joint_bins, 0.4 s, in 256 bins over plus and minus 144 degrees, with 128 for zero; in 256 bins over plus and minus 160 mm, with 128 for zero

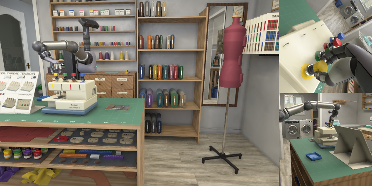R joints 162 65 -125 43 82 -102 -114, 72 -686 259, 0 0 -100, 100 1 0, 19, tips 13 24 103, 20 56 105, 4 55 104, -8 34 54. Torso joints 791. Base. Camera 722 -1871 388, -7 98 -21, 100 8 0

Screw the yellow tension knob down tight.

118 119 136 148 132 141 137 12 127 121 133 129 132 130 128 132 131 128 128 126 129 128 128 128
